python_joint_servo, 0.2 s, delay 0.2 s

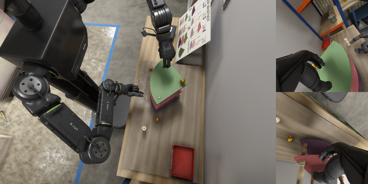R joints 56 38 -109 132 -8 -81 -51, 406 -69 191, 99 -6 -13, -9 46 -88, 35, tips 13 15 104, 20 63 105, 6 63 105, -8 34 56, -18 33 50. L joints 107 43 -116 110 96 -36 2, 499 79 323, 0 1 -100, -48 88 1, 42, tips 12 -12 104, 20 -67 105, 6 -67 105, -9 -34 55, -18 -33 50. Torso joints 925. Base. Camera 491 -308 941, -14 32 -94, 98 17 -8
right.servo_j([0.972, 0.656, -1.896, 2.297, -0.147, -1.415, -0.888])
right.gripper.move(0.035)
right.move_thumb(0.013, 0.015, 0.104)
right.move_index(0.020, 0.063, 0.105)
right.move_middle(0.006, 0.063, 0.105)
right.move_ring(-0.008, 0.034, 0.056)
right.move_little(-0.018, 0.033, 0.050)
left.servo_j([1.872, 0.757, -2.023, 1.915, 1.679, -0.634, 0.028])
left.gripper.move(0.042)
left.move_thumb(0.012, -0.012, 0.104)
left.move_index(0.020, -0.067, 0.105)
left.move_middle(0.006, -0.067, 0.105)
left.move_ring(-0.009, -0.034, 0.055)
left.move_little(-0.018, -0.033, 0.050)
torso.move(0.925)
base.move(0.000, 0.000, 0.000)

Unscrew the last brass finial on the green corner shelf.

right.servo_j([0.561, 0.575, -1.421, 2.290, -0.236, -1.421, -1.885])
right.move_index(0.020, 0.064, 0.105)
left.servo_j([1.638, 0.424, -1.801, 1.294, 2.039, -0.831, -0.605])
left.move_little(-0.017, -0.033, 0.050)
